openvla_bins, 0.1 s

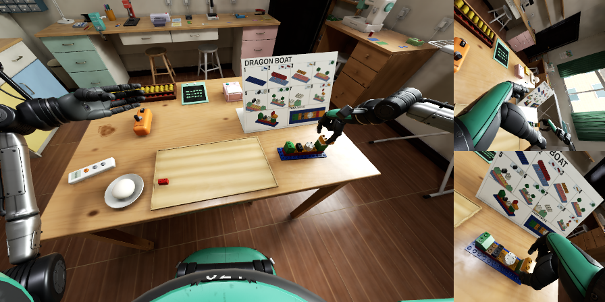R 359 -57 560, -1 65 76, -13 -75 65, 26, tips 14 18 124, 15 75 125, 7 43 69, -10 40 60, -22 40 55. L -255 -148 379, 99 -10 -8, -2 51 -86, 96, tips 15 12 123, 21 -106 124, 4 -106 125, -13 -107 122, -28 -104 102. Base. Head -2 44. Camera 512, 0 -61 -79

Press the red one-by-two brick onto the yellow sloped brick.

111 131 127 127 119 120 66 128 128 128 128 128 128 128 128 128 128 128 129 128 128 129 128 128 128 128 128 128 255 128 128 128 128 128 128 128 128 128 128 128 128 128 128 128 128 128 128 128 128
